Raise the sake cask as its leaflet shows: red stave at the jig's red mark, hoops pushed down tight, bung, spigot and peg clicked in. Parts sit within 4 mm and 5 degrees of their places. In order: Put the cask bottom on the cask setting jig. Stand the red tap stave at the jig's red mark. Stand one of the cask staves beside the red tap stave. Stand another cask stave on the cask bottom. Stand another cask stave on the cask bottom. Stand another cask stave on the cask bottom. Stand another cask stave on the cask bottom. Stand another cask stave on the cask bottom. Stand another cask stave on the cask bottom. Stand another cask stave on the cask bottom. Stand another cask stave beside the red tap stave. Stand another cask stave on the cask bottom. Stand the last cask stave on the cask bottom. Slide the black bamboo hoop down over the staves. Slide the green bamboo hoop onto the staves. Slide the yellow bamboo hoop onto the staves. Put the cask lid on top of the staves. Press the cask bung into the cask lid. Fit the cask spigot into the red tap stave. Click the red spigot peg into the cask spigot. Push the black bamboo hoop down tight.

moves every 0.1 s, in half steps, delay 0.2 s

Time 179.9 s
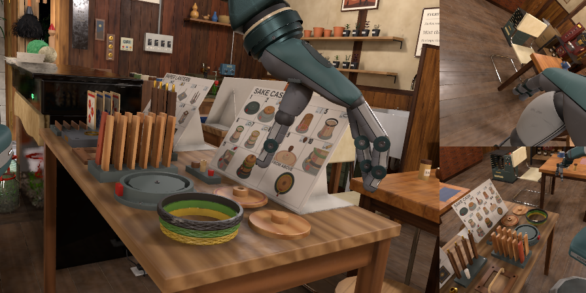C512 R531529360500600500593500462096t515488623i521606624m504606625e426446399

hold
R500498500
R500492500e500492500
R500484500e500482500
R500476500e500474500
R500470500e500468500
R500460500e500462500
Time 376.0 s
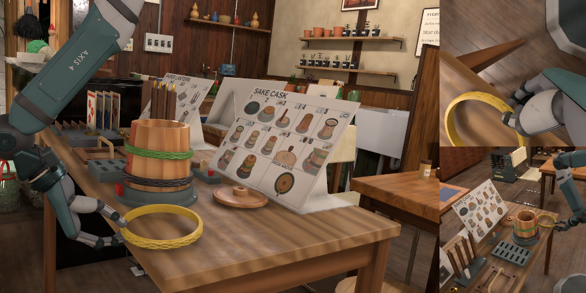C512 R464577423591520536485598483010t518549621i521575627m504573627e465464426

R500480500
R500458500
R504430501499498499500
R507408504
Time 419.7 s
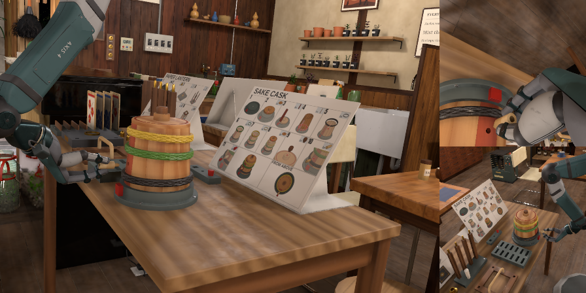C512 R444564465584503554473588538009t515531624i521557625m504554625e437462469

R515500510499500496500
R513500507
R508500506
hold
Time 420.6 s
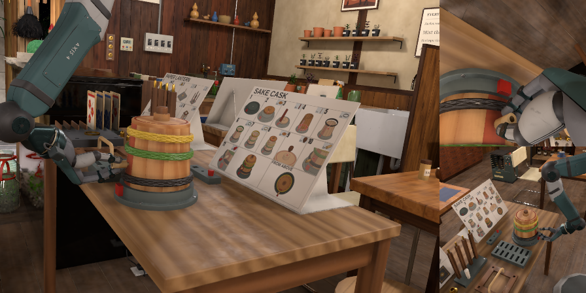C512 R449564469585499553477589539009t515531624i521557625m504554625e439460468

R508500506501502499500t500510497i500494498
Rt501511497i500493498
Rt501513496
R499502499501500501500t501514496i499492498m500496499
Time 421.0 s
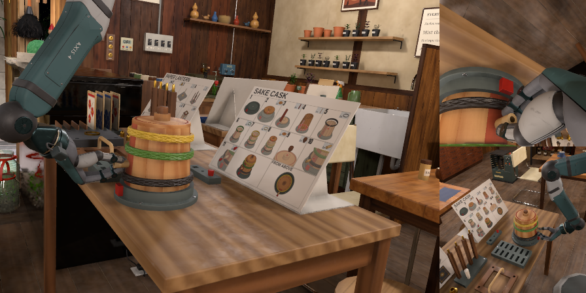C512 R451564469585498553477589540009t515531625i521556625m504554625e439460467

R493502496i499492497
R494500497501500501500m500496498
hold
hold
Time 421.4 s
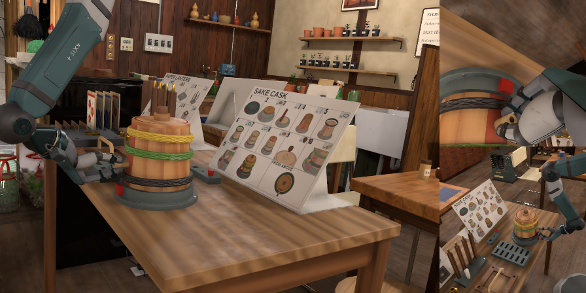C512 R450564469585498552477588541008t515531624i521556625m504553625e439461468

Rt501510497i500494498m500498499
Rt500503499i500498499m500499499
Rt500499500i500501500m500501500
Rt500497500i499503500m500503500
Rt500495500i500505500m500505500
Rt500488500i500515500m500517500
Rt500492500i500513500m500515500
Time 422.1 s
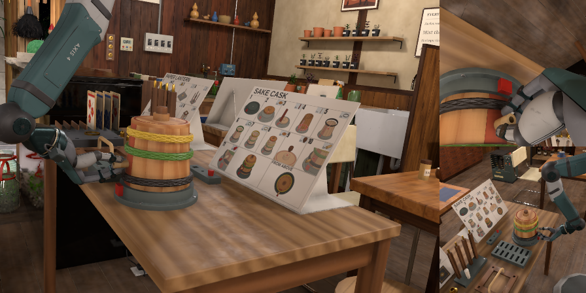C512 R450564469585498552477588541012t515530625i521558626m504555625e439461468

Rt500497500i500508500m500510500
hold
hold
hold
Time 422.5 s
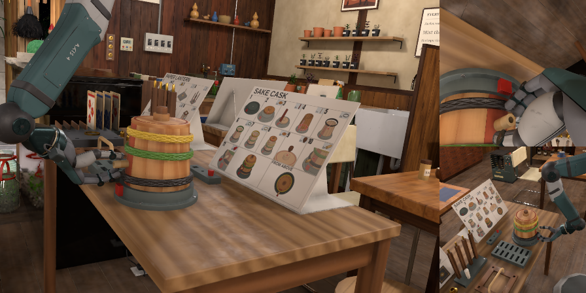C512 R450564469585498552477588541035t515521625i521571626m504571625e439461468

hold
R497500497
R485500490500498500500
R472500485501496501500
R463492499507498513500
R461482523512502527500
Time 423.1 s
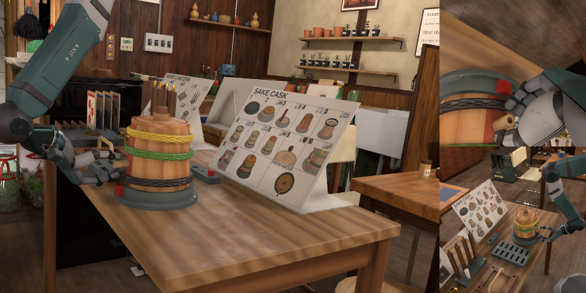C512 R449564468585498553476588541034t515522625i521571626m504571625e438462468

R472472560516508543500
R486466589519518554500
R497464600519526560500
R505466601516532560500
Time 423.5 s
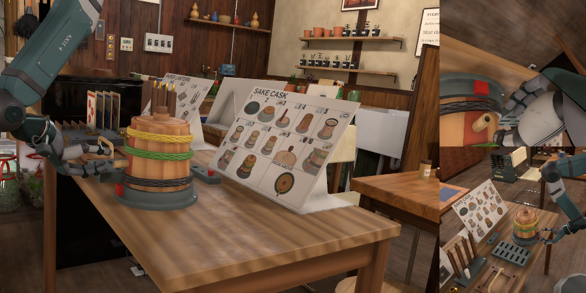C512 R442561473585510551461578549034t515522625i521571626m504571625e432455474

R518472596516538557500
R528476590513542554500
R540482581513546551500
R548488573513550548500
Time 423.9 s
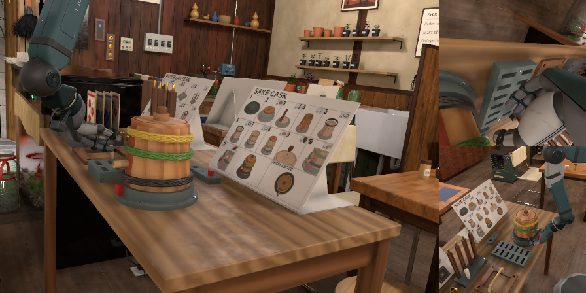C512 R443555494584541534447550569034t515522625i521571626m504571625e425430478

R558494563513552545500
R567496555512554544500
R571500545513554543500
R577500539516556540500
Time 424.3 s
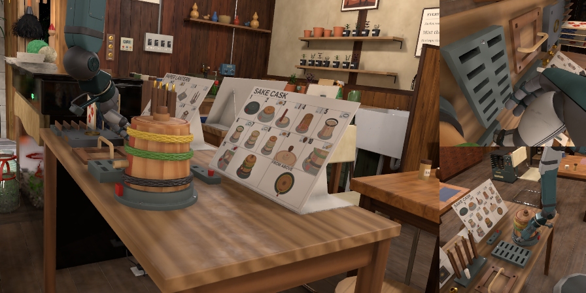C512 R454554509572568511463524590034t515522625i521571626m504571625e427420475

R582502532516556537500
R584502524516556537500
R587504518518558536500
R589504514518558533500
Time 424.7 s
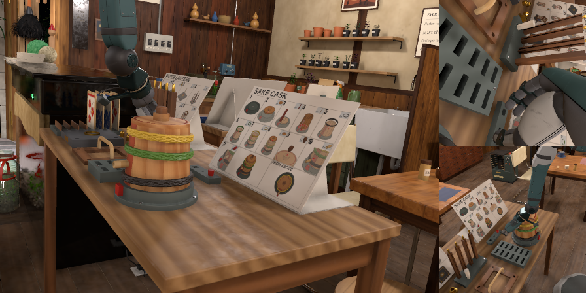C512 R472555517546589492504506600034t515522625i521571626m504571625e436421470

R590508510519558531500
R590512507521558530500
R583520503518554527500
R572526500517548523500
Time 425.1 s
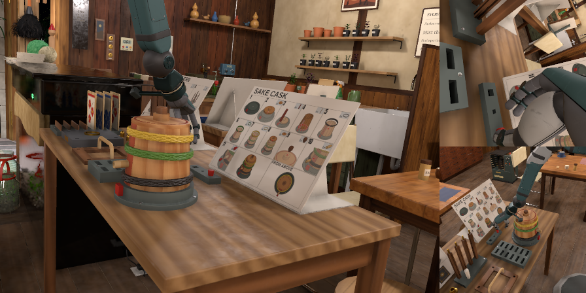C512 R488556520521597491541500591034t515522625i521571626m504571625e442426466

R551530498512534516500
R528530498507518507500
R511520497503506503500
hold
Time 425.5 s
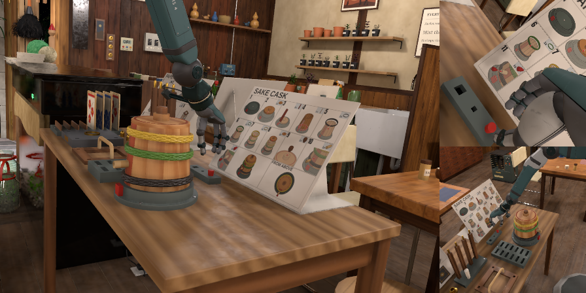C512 R503562521501600498570501571034t515522625i521571626m504571625e448437462

hold
hold
R500512500
R500526500
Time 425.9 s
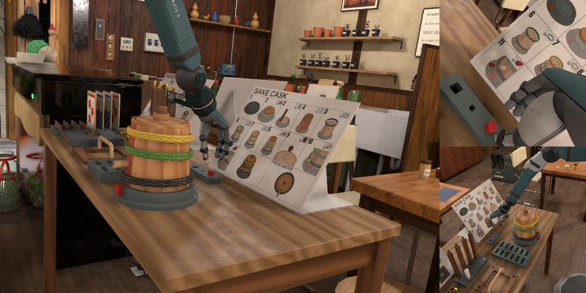C512 R504564521499600499572501569034t515522625i521571626m504571625e448441462

R501538501
R501544501
R500540500
R500528500
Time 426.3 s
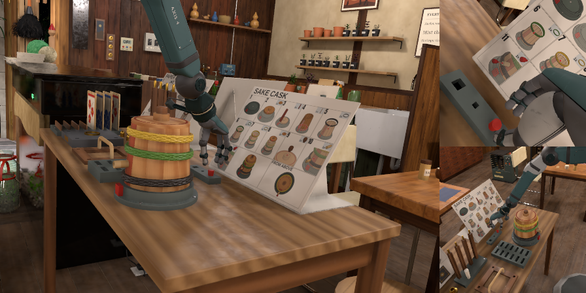C512 R504569521499600499572501569034t515522625i521571626m504571625e448446462

hold
R499504499
hold
hold
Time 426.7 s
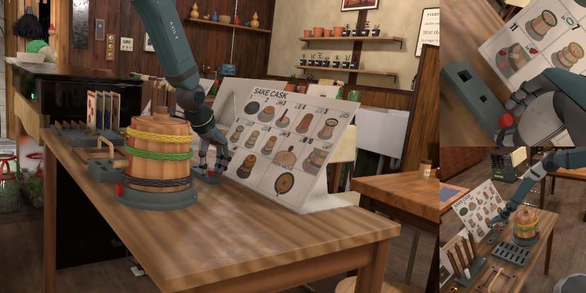C512 R504576521499600499572501569034t515522625i521571626m504571625e448453462

Rt500506500i500494500m500496500
hold
Rt500506500i500494500m500496500
Rt500505500i500494500m500495500
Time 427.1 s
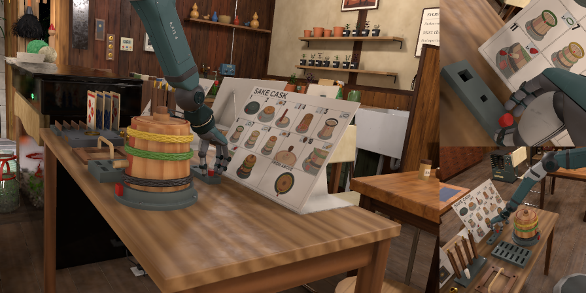C512 R504576521500600499572501569029t515525625i521568626m504569625e448453462

Rt500505500i500494500
Rt500505500i500494500m500495500
Rt500505500i500494500m500495500
Rt500500499i500499499m500495500
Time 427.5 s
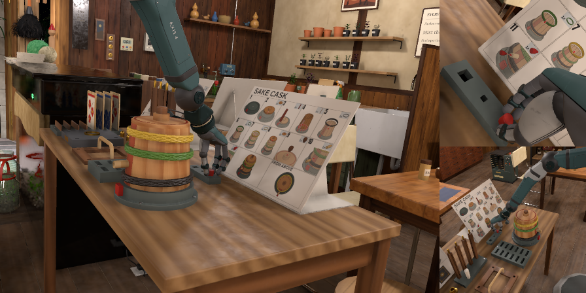C512 R504576521500600499572501569015t515532625i521560626m504563625e448453462

Rm500495500
Rm500495500
Rm500495500
Rt500499500i500501500m500495500
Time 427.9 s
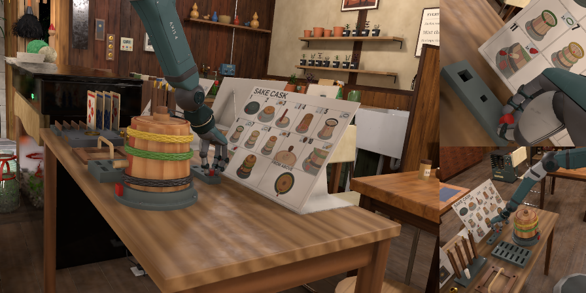C512 R504576521500600499572501569012t515531624i521560625m504558625e448453462

Rt500503500i500499500m501500500
Rt501507499i499497499m501500499
Rt501505499i499498499
Ri500497499m500499499
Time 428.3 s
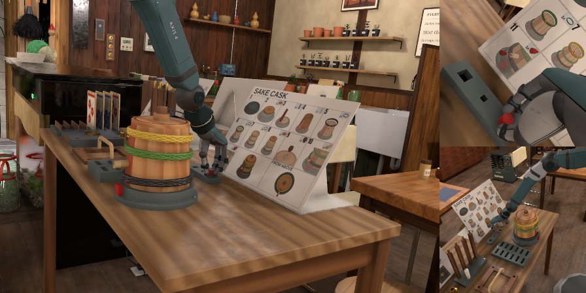C512 R504576521500600499572501569011t515531624i521560625m504555626e448453462

Rt500504499i500496499m500498499
Rt500505499
Rt500506499i500495499m500497499
R500498500
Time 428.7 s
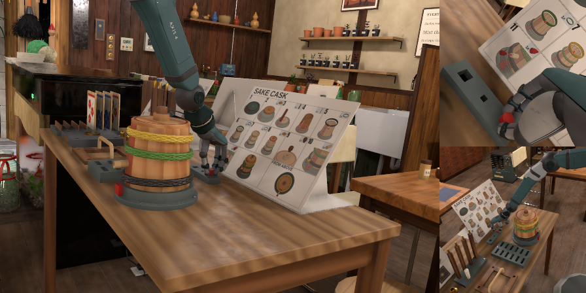C512 R504576521500600499572501569010t515532624i521560625m504555625e448453462

R500488500t501507498i499494498
R500478500t501508498m500497499
R497468500500498500500i499494498
R490460501497494497500
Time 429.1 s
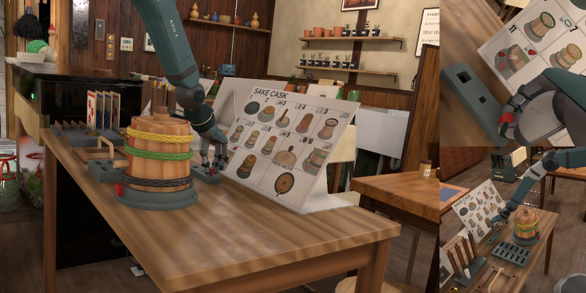C512 R504574521500600499572501569009t515533624i521559625m504554625e448452462

R463458502493478490500
R435458502488460481500t501509497i500493498
R417468500482448476500
R407482499479442473500t501510497
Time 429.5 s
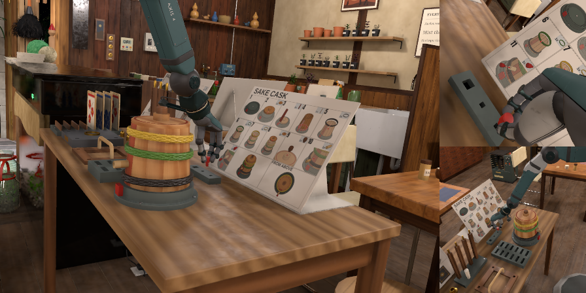C512 R499566521506600496564499577009t515533624i521559625m504554625e447441463

R404494493479440470500i499492498
R404498487481440469500
R404502479484440466500
R407502473485440464500
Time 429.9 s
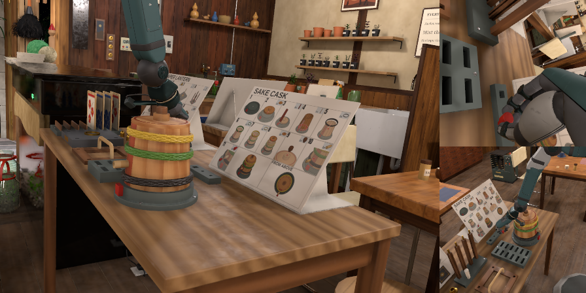C512 R480562520531595490525502597008t515533624i521559626m504554625e440430469

R410504465484442463500
R414504455485444462500
R422506442488446459500
R428506431488448456500
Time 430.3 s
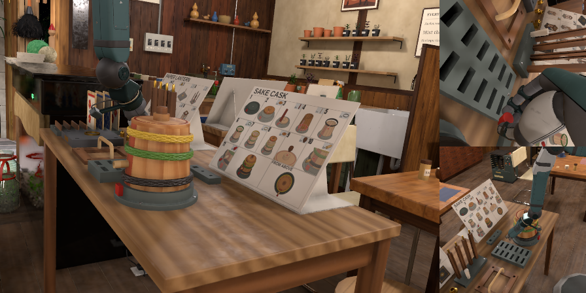C512 R461562513559581499483513598008t515533624i521559626m504554625e432426474

R435506421488450453500
R441508413488452450500
R451510403490454446500
R458510396488458445500
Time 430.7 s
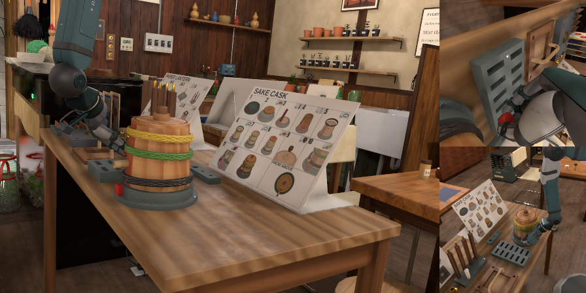C512 R447562499579558521454533583008t515533624i521559626m504554625e427430477

R464512391487462443500
R471514389487466440500
R483514396485474442500
R494512411485482447500
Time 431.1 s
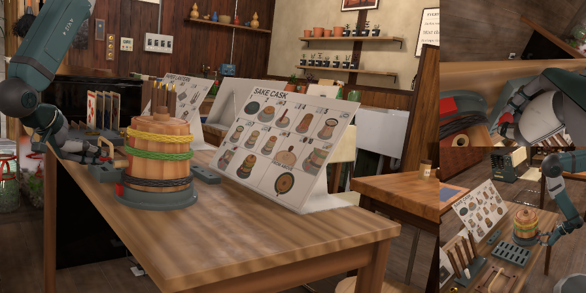C512 R437563475586522545452564561008t515533624i521559626m504554625e427454477

R508508442488490462500
R516504471492498474500
R514504489i500491497m500499500
R507502496
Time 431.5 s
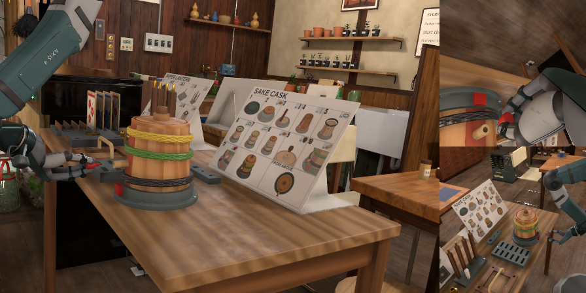C512 R436563462585502552467580551008t515533624i521559626m504554625e431468471

hold
hold
R511498509496502501500
R522498517490502504500
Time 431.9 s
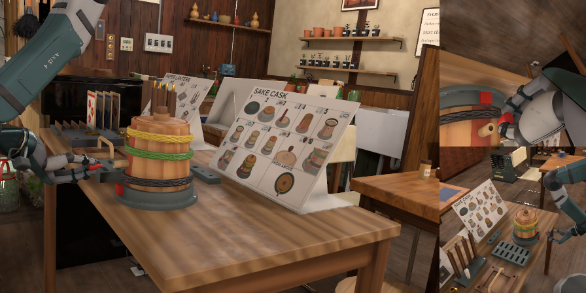C512 R438563461586500552470581550008t514533624i522559626m504554625e433469469

R525498517490502504500
R522498514493502501500
R517498512494500500500
R514498509496500499500
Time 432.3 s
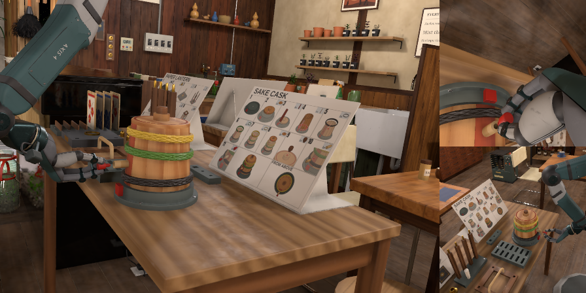C512 R442563464586504551469583546008t514534624i522559626m504554625e435463470

hold
Rt503509498
R503500503
hold
